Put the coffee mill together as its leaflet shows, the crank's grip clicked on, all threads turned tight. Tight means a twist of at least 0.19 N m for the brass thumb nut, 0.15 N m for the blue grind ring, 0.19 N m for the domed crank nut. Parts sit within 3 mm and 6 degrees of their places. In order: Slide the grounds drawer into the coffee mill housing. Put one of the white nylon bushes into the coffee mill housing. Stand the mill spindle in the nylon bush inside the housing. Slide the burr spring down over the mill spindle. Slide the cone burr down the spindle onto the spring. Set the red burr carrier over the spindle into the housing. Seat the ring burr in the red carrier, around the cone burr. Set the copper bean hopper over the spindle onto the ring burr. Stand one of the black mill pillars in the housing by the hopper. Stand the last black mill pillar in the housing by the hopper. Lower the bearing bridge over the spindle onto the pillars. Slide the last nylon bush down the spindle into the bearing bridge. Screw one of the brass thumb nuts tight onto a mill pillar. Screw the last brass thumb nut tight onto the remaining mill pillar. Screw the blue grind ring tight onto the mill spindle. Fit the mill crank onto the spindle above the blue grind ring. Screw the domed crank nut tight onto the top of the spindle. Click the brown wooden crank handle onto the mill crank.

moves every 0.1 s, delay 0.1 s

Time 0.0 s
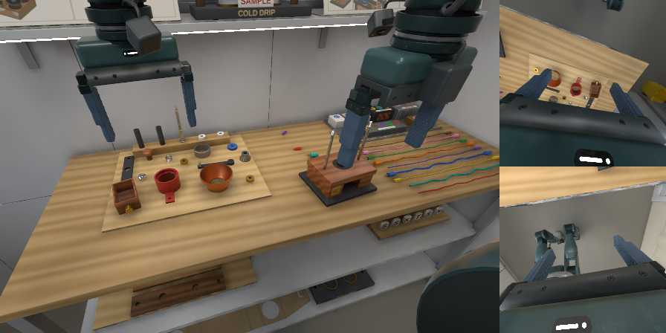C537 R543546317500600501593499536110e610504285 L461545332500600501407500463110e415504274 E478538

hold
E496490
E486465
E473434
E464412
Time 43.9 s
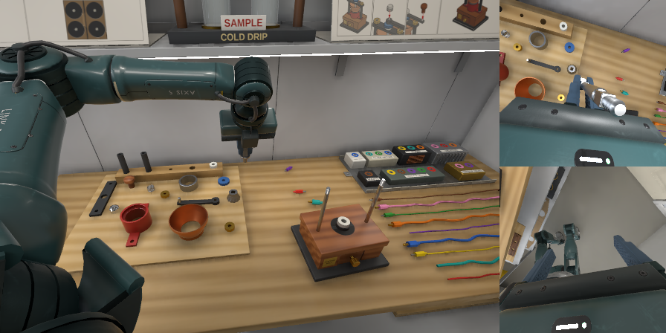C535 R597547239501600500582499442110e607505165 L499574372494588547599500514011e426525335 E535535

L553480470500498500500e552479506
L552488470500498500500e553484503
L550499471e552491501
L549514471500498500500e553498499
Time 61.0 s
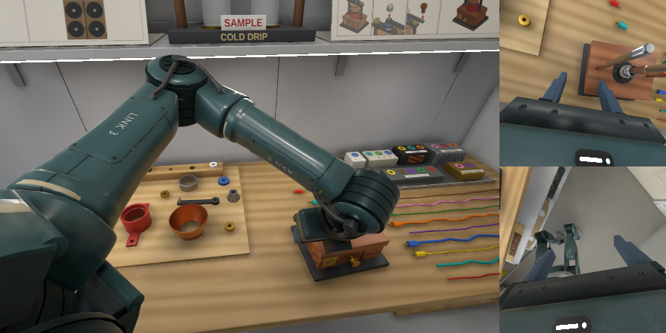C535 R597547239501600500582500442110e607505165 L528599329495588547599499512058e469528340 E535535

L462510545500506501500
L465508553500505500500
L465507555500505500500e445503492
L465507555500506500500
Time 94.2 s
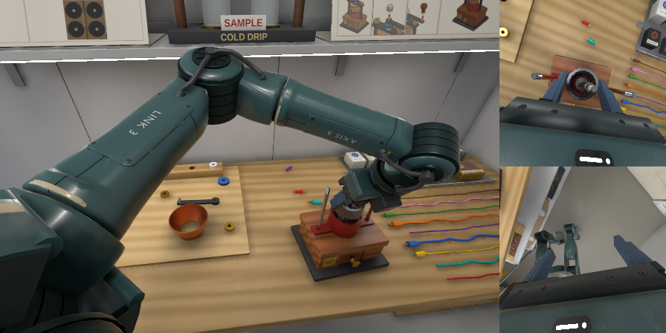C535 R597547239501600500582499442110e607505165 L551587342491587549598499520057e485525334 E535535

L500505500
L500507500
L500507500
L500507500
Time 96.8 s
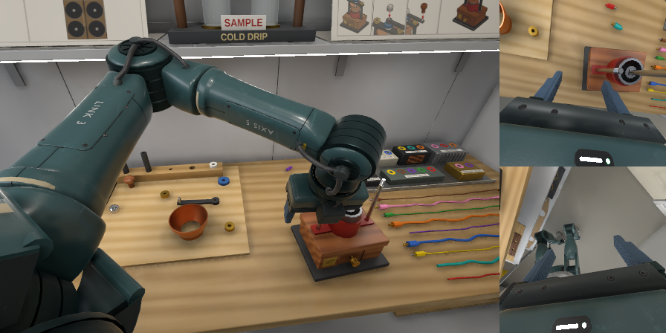C535 R597547239501600500582500442110e607505165 L524586330500593536600499504074e461523340 E535535

L440517519490509501500e422518491
L441517520490510501500e424517482
L442517519490510501500e431519475
L441517519490509502500e438519470
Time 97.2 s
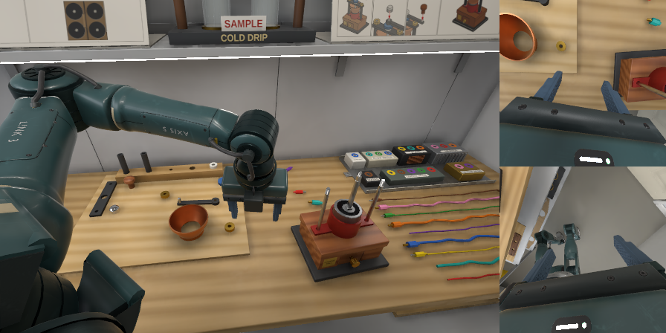C535 R597547239501600500582500442110e607505165 L499594339503598521599499490074e427531337 E535535

L440517520490510502500e444517466
L441516520491510502500
L443515519491509503500
L453513515493508503500
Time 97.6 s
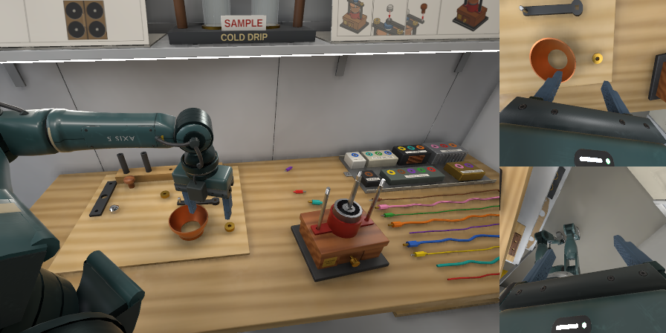C535 R597547239501600500582500442110e607505165 L473601347503600507597499476074e402539323 E535535

L467509511495506502500
L482505507
L493502503499501501500
hold
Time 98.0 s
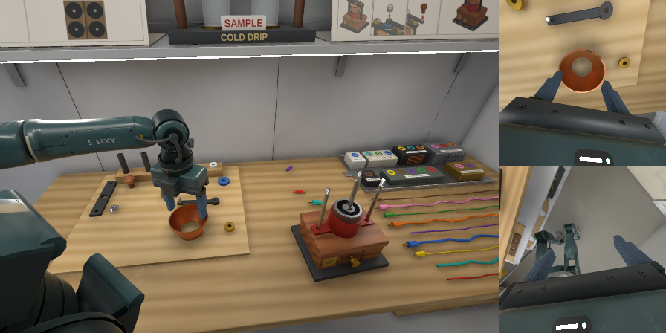C535 R597547239501600500582499442110e607505165 L461605352500600500595500469074e395542316 E535535

hold
L501500500500500500536
hold
hold
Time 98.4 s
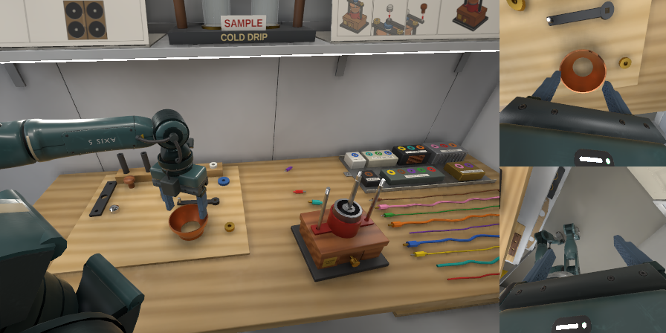C535 R597547239501600500582499442110e607505165 L461605352500600500595500469083e395542316 E535535

hold
hold
hold
hold
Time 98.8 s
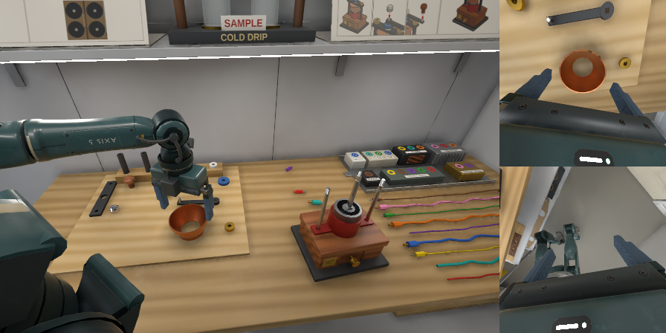C535 R597547239501600500582499442110e607505165 L461605352500600500595500469110e395542316 E535535

L500503500
L500507501
L500513501
L500517501
L499515501
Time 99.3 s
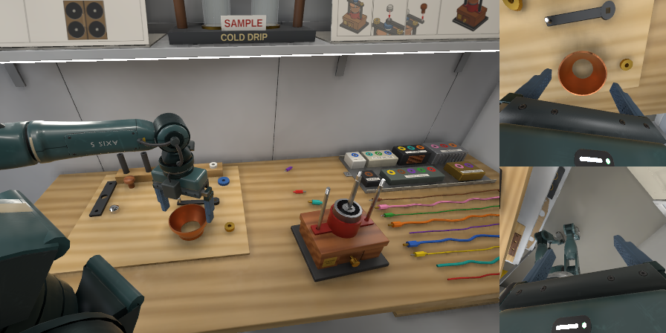C535 R597547239501600500582499442110e607505165 L461608352500600500595500469110e396542316 E535535

L500510501
L500505501
hold
hold
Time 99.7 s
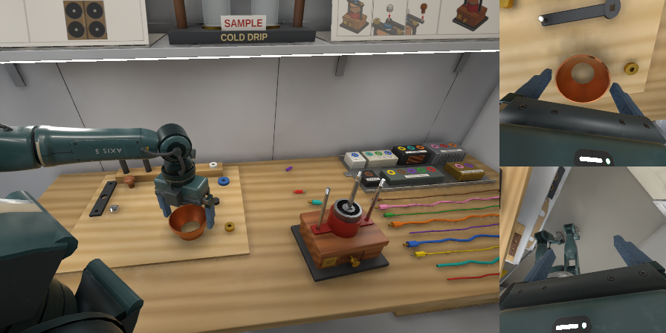C535 R597547239501600500582499442110e607505165 L461612352500600500595500469110e396543317 E535535

hold
L500500500501500500460
L500500500501500500460
L500500500500500500460
L500500500499500500460
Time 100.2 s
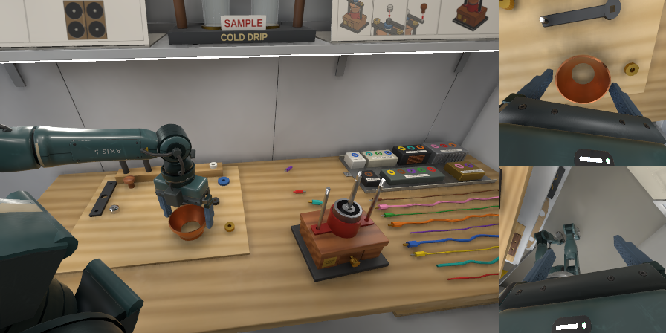C535 R597547239501600500582499442110e607505165 L461612352500600501595500469101e396543317 E535535

L500500500500500500490
L500500500500500500490
L500496500500500500490
L500490500
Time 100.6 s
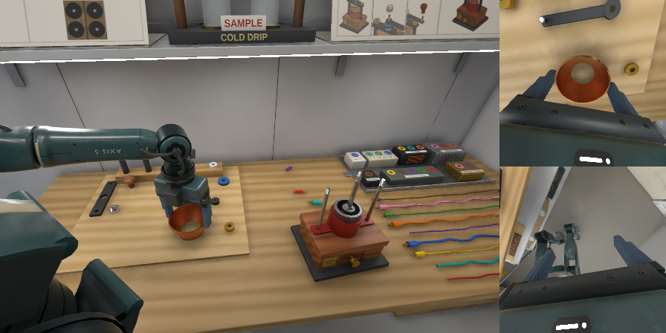C535 R597547239501600500582499442110e607505165 L461612352500600500595500469095e396543317 E535535

L504482500
L510474499
L522468497
L536463496
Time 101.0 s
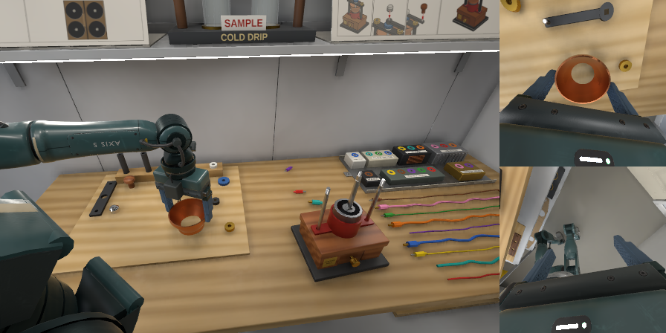C535 R597547239501600500582499442110e607505165 L463606352500600500595500469095e397542317 E535535

L546462494e531482527
L551460494e536477528
L551459494e541476526
L552459493e544476523
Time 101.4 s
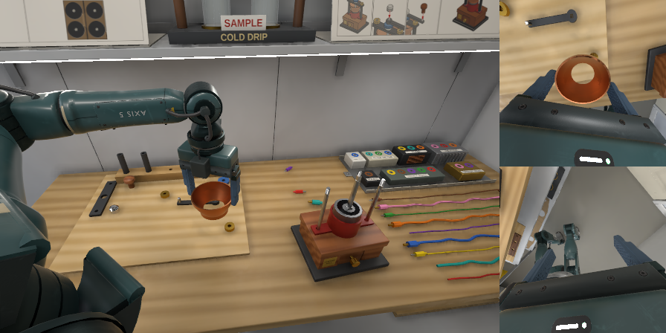C535 R597547239501600500582499442110e607505165 L481589350500600500595500469095e409535328 E535535

L553460493e547474519
L554461493501500499500
L556464493
L559468493
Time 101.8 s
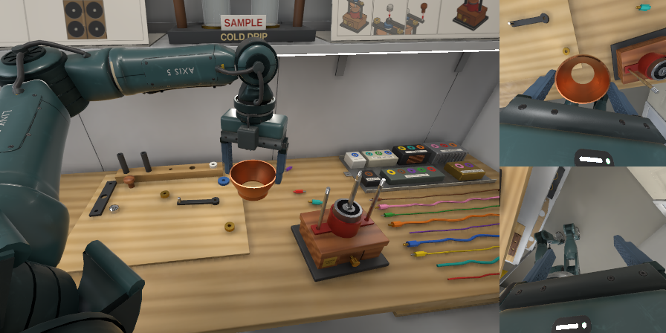C535 R597547239501600500582499442110e607505165 L503572346500600500595500469095e429524336 E535535

L560472493
L560472493
L560472492
L557474492
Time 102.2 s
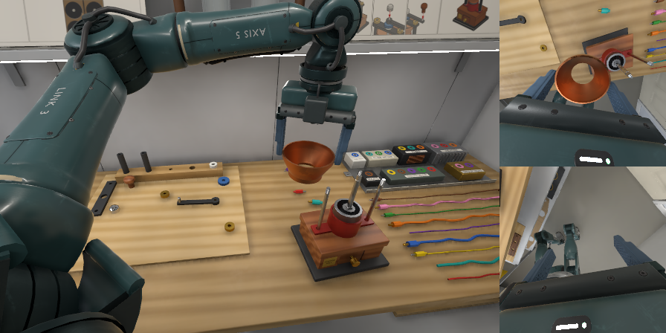C535 R597547239501600500582499442110e607505165 L529558343501600500595500469095e455515338 E535535

L548481494501500499500
L533492496
L518502498
L506508500
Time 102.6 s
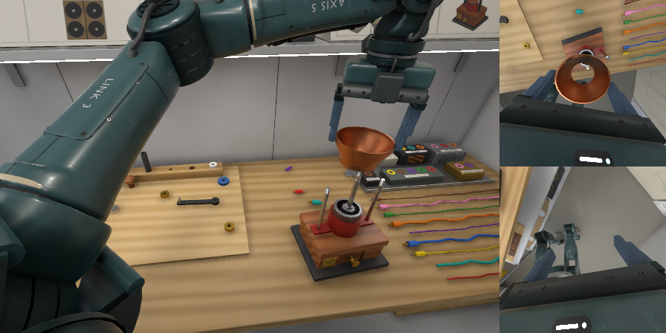C535 R597547239501600500582499442110e607505165 L549551340501600501595500469095e476511333 E535535

L501508500e499500500
L499504500
L500500500
hold
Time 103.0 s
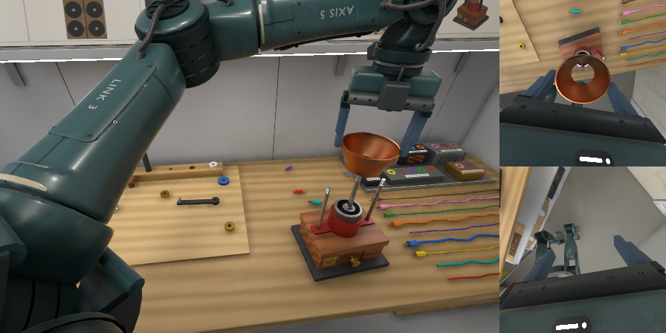C535 R597547239501600500582499442110e607505165 L551553340501600501595499469095e477512332 E535535

hold
L500506500
L499514500
L499527501
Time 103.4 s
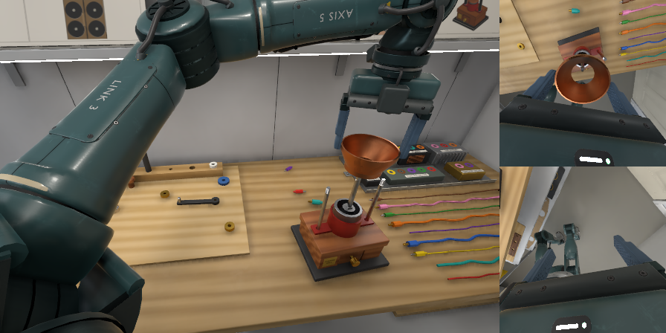C535 R597546239501600500582499442110e607505165 L551555340501600501595499469095e477512333 E535535

L499537501
L500541501
L500540500
L499531500
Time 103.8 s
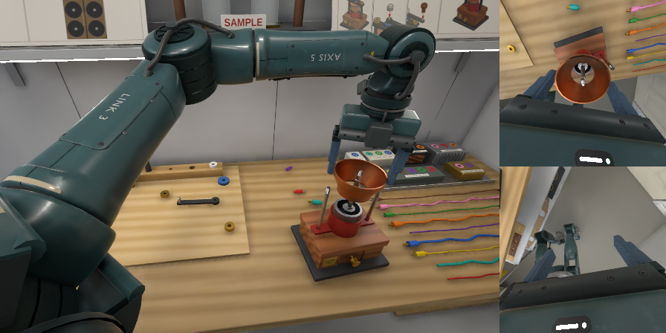C535 R597546239501600500582499442110e607505165 L551571340501600501595499469095e476519335 E535535

L499519500
L500508500
L500502500
hold
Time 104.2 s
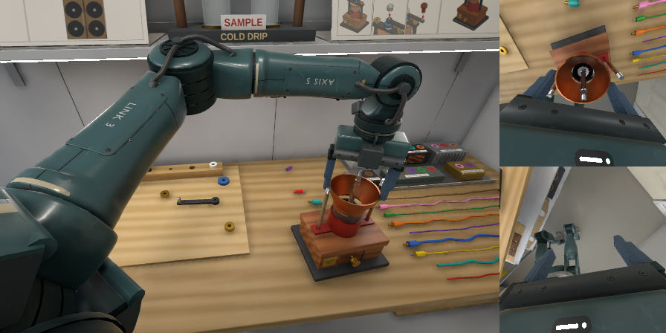C535 R597546239501600500582499442110e607505165 L551579340501600501595499469095e476523337 E535535

hold
L500500500
L500502500
L500503500
L500504500
L500504500
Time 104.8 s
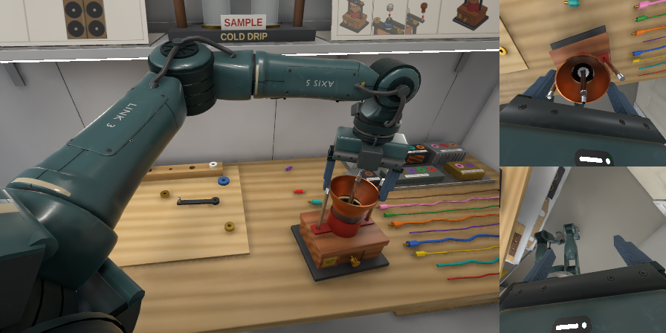C535 R597547239501600500582499442110e607505165 L551580340501600501595499469095e476523337 E535535

L500504499
L500504499
L500505500
hold
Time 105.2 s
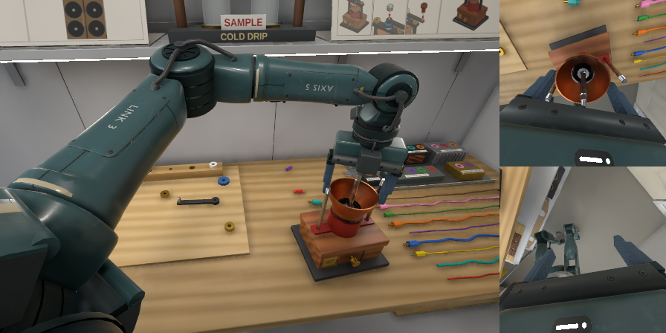C535 R597547239501600500582499442110e607505165 L551582340501600501595499469095e476524337 E535535

L500501500
hold
hold
L500499500
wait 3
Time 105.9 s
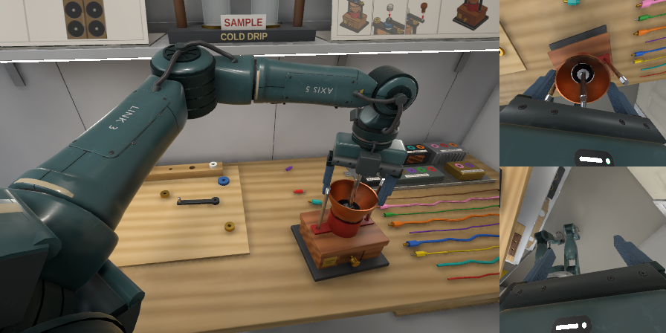C535 R597547239501600500582499442110e607505165 L551582340501600501595499469095e476525337 E535535

L500500500500500500510
L500500500500500500509
hold
hold
L500498500
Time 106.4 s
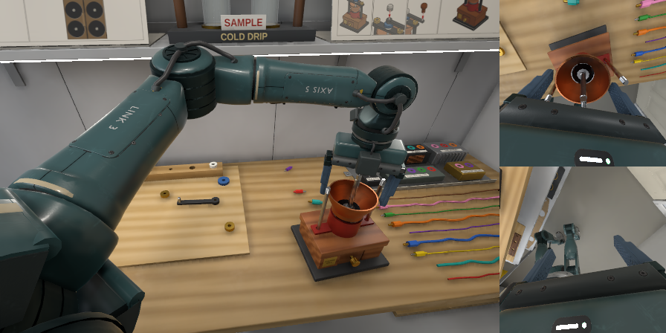C535 R597546239501600500582499442110e607505165 L551582340501600501595499469104e476525337 E535535

L500493500
L498487498
L491484495
L479487489501500500500
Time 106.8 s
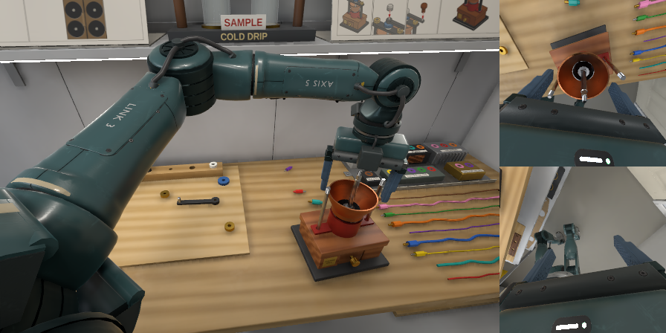C535 R597547239501600500582499442110e607505165 L550579340501600501595499469104e475523337 E535535

L463496481503500499500
L450505475503500499500
L443508472503500499500
L440508475503500500500
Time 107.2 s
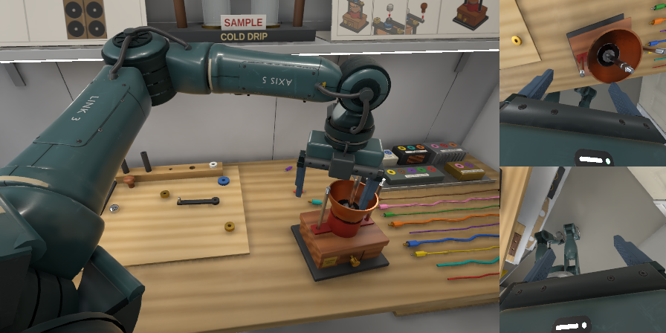C535 R597547239501600500582500442110e607505165 L533578331503600505595499469104e461521339 E535535

L440508486503500500500
L441508501503500499500e439508491
L443508518503500499500
L442508530503500500500
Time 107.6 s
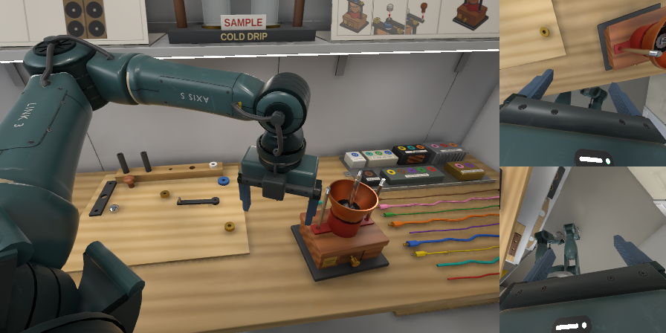C535 R597547239501600500582500442110e607505165 L508581328505599511595499469104e436523338 E535535

L442508535503500500500
L442507536503500500500
L443507536503500500500
L443507536503500499500
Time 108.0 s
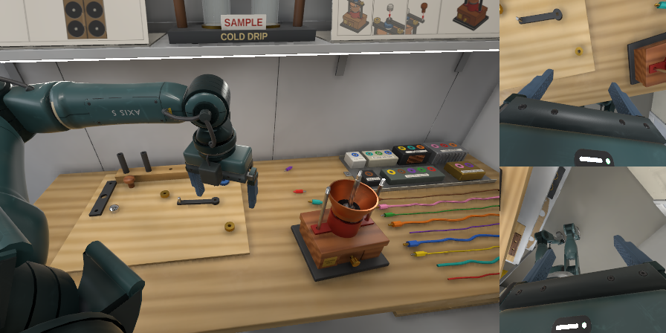C535 R597546239501600500582500442110e607505165 L484584343506599515595499469104e409533327 E535535

L443507536504500499500
L442507536504500500500
L443507536504500500500
L442507537504500499500e483516471
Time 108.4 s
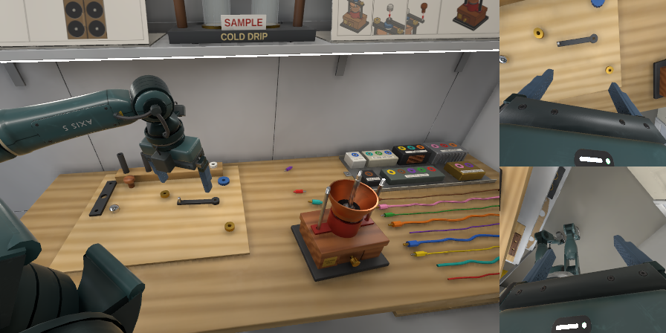C535 R597546239501600500582500442110e607505165 L459587359507598520595499469104e392542312 E535535

L442507537504500499500e487515477
L444507536504500499500
L443507536504500500500
L444506536504500500500
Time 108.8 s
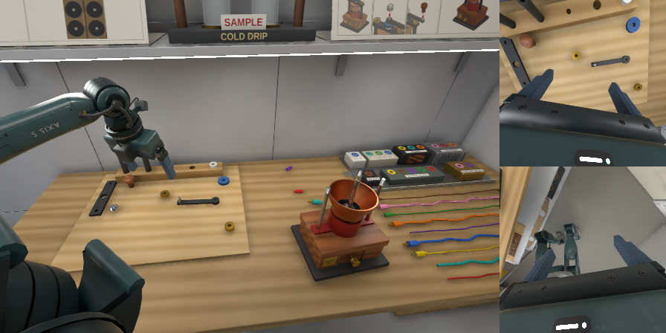C535 R597546239501600500582499442110e607505165 L434591374509596525595499469104e385548301 E535535

L443507537504500499500e500503499
L444507537504500499500
L447506535504500499500
L453505531503500500500
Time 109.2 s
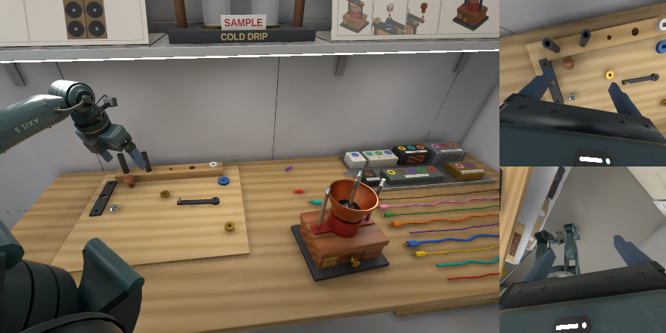C535 R597546239501600500582499442110e607505165 L409594389511595529595499468104e385549300 E535535

L466503523503500500500
L480501514
L492500507
hold
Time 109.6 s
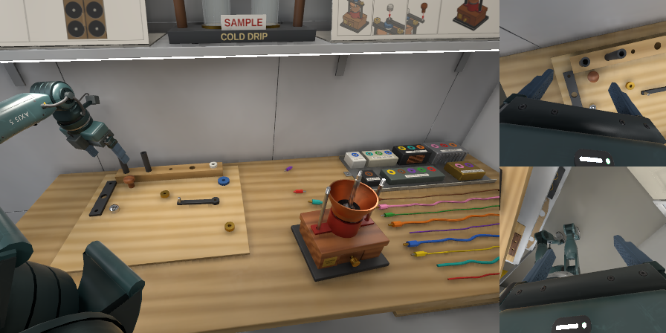C535 R597547239501600500582499442110e607505165 L396595397511594532595500468104e387546305 E535535

hold
hold
hold
L502502503500499500460
L503505507500499500460
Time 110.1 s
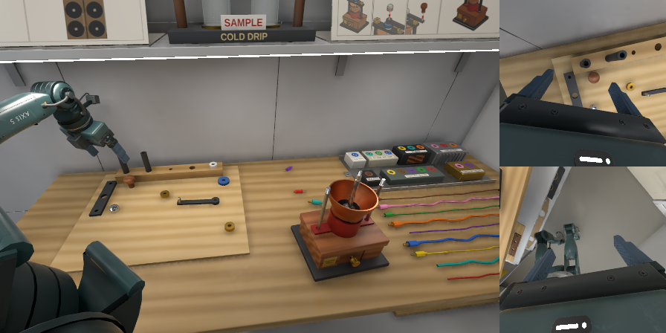C535 R597547239501600500582499442110e607505165 L396595398511594532595500468104e387546305 E535535

L504509513500500500460
L505512516500500500460
L505510514500500500460
L503507509500500500460
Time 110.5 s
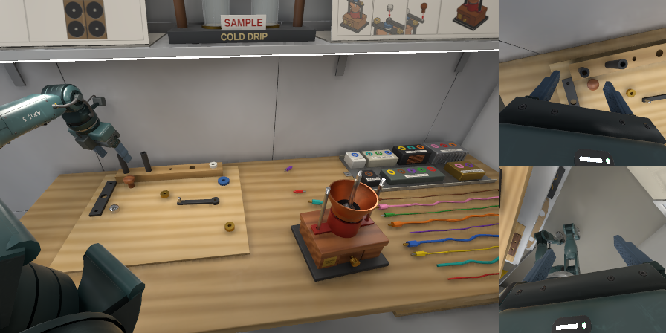C535 R597547239501600500582499442110e607505165 L398599403511594532595500469078e391544310 E535535

L501503504501500500467
hold
L500500500500500500500
hold
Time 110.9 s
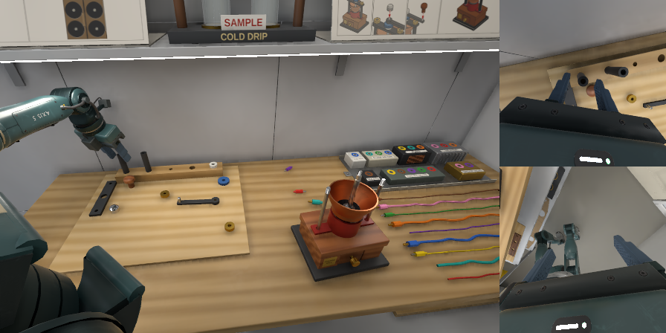C535 R597547239501600500582499442110e607505165 L399601405511594533595500469042e392543312 E535535

L500500500
L500500500500500500464
hold
L500500500
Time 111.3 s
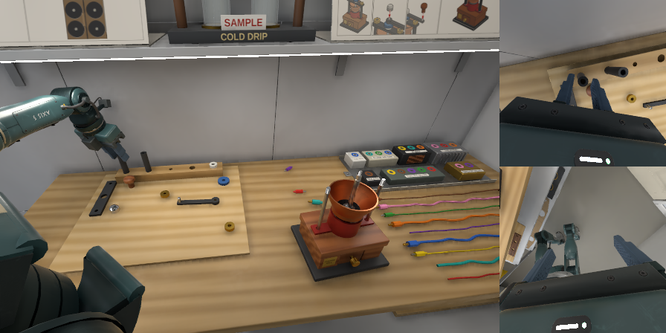C535 R597547239501600500582499442110e607505165 L399601405511594533595500469027e392543312 E535535

hold
hold
hold
L500499500
L500494500
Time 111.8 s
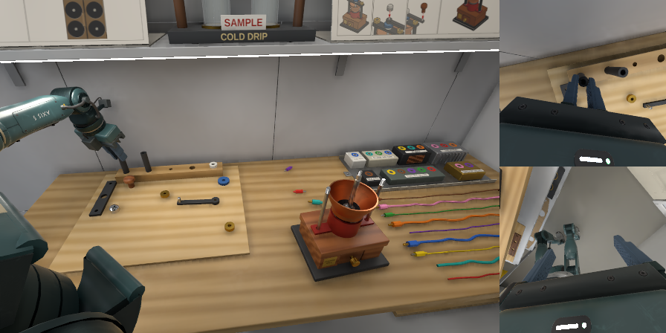C535 R597547239501600500582499442110e607505165 L399601405511594533595500469017e392543312 E535535

L500487500
L500477500
L501471500
L508478496500502500500
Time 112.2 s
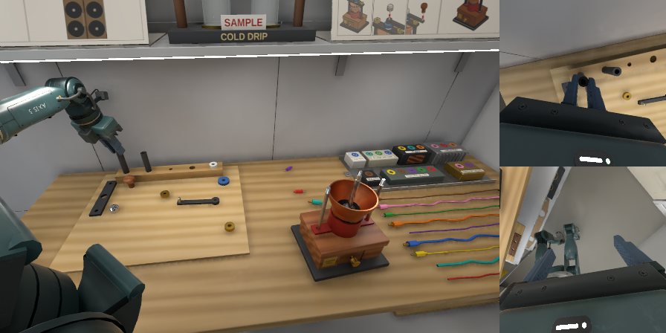C535 R597547239501600500582499442110e607505165 L399593405511594533595500469017e392543312 E535535

L517490492500504500500
L532502484500506500500
L547508478500509500500
L555510473500511500500e493509488
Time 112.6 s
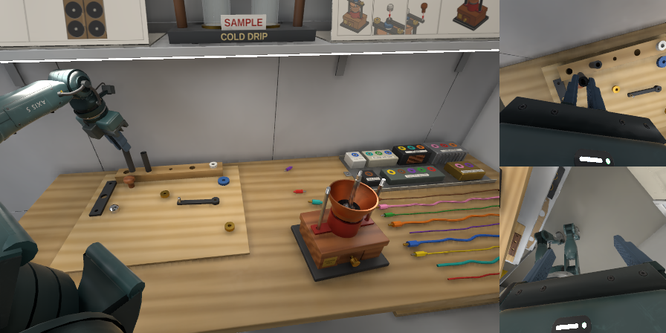C535 R597547239501600500582499442110e607505165 L409590400513594532593500463017e390544309 E535535

L557508470500512500500e496509491
L557500468499512499500
L555490467499512499500
L553483465499512500500
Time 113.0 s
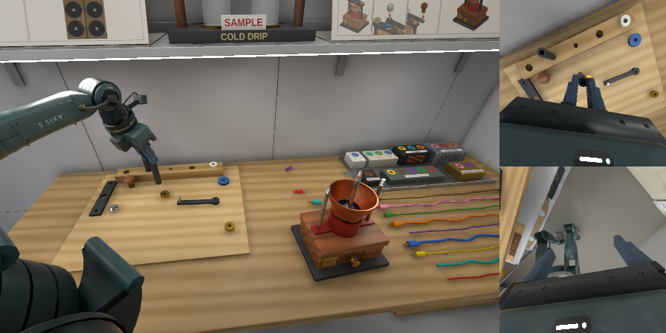C535 R597546239501600500582499442110e607505165 L436591385519594529584501445017e388547305 E535535

L551477464500512500500
L551475464500512499500
L551475464499512499500
L551475464499512500500
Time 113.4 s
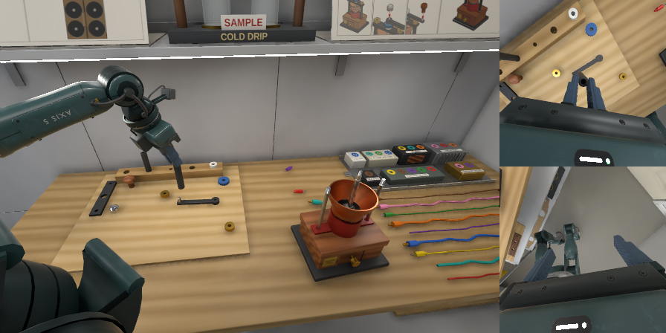C535 R597546239501600500582499442110e607505165 L455582372523594527574501433017e388545306 E535535

L551475464500512500500
L552475464500512499500
L551476464499512499500
L550476464499512500500e526474525
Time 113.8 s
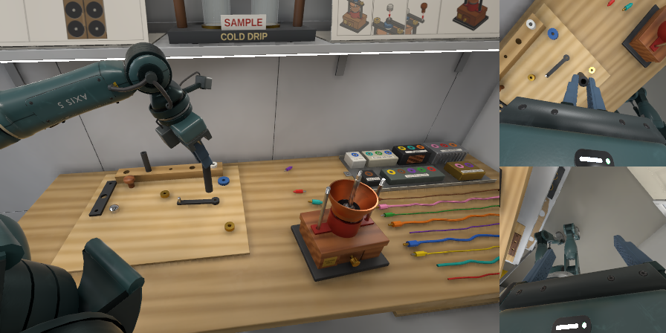C535 R597546239501600500582499442110e607505165 L477571356527594522562501421017e394540314 E535535

L551475465500512500500e530468525
L551474468500511499500
L551474471500512499500
L553472480500512499500
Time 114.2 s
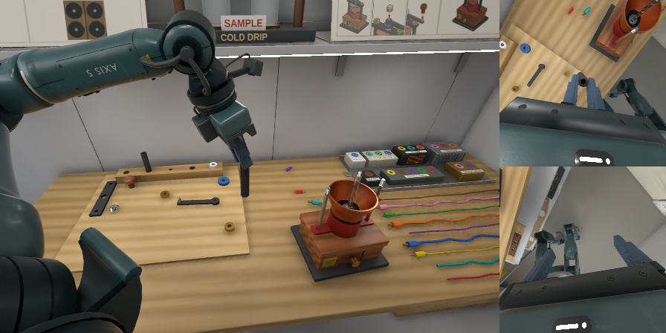C535 R597547239501600500582499442110e607505165 L501559340531594517545501411017e411525327 E535535

L555469489500512500500
L556467496500512500500e553469513
L555467500500511499500e552471507
L547476501500510499500
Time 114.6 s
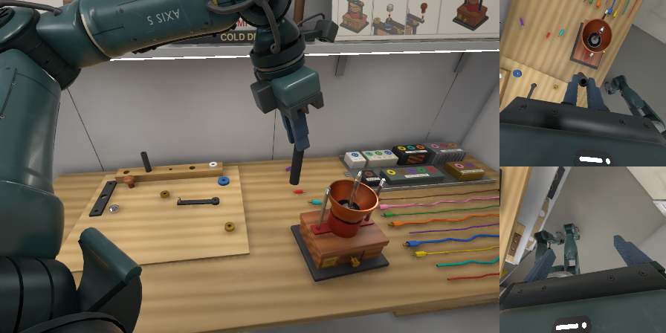C535 R597547239501600500582499442110e607505165 L522547336533594511530501405017e429514333 E535535

L537488501500508499500
L522505501500505499500
L509518500
L502519500
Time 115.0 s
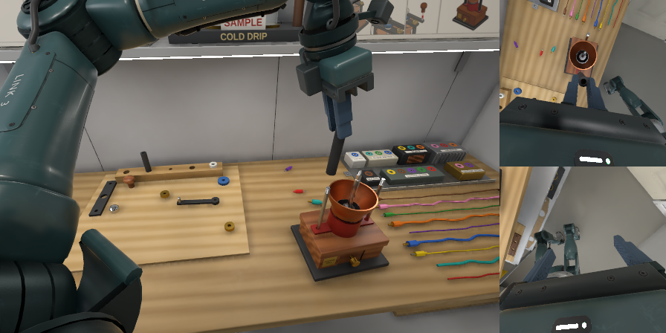C535 R597546239501600500582499442110e607505165 L536544337534594508521501402017e444509334 E535535

L500513500
L500507500
hold
hold
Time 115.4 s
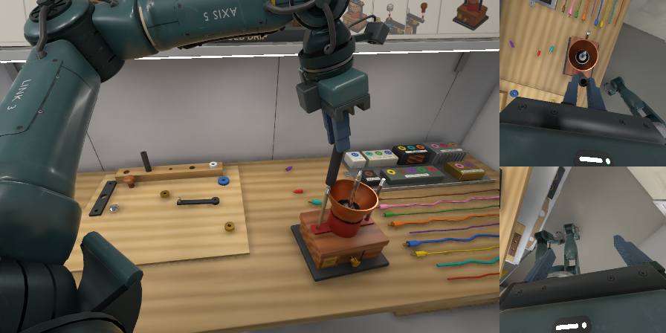C535 R597546239501600500582499442110e607505165 L536550336535594508521501402017e444512336 E535535

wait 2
L499502501
L499503501
L500504501
L500504500
